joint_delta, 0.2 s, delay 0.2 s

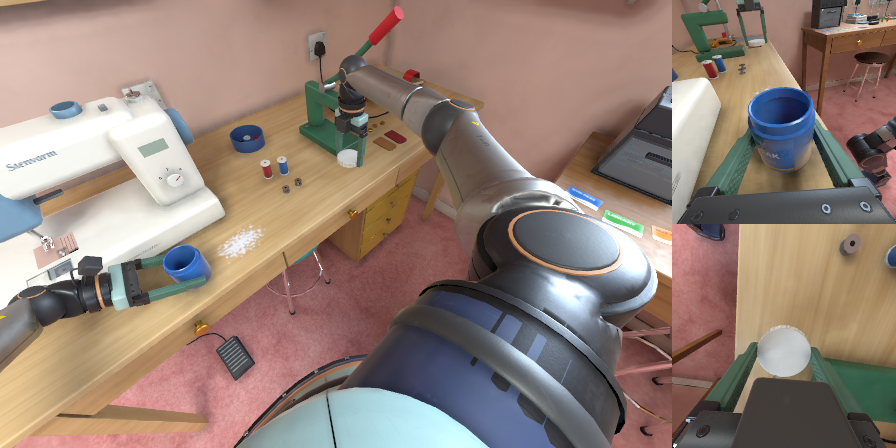R joints 75 51 -69 44 77 -90 -103, 522 -513 817, 0 0 -100, 100 7 0, 68. L joints 69 20 -99 50 -18 61 -107, 506 -18 788, -16 -92 -37, -99 17 0, 68. Torso joints 269. Camera 95 -53 1283, 45 -43 -78, -69 -72 0

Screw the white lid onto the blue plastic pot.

R533511506722519411557490 L501501500502500499501490
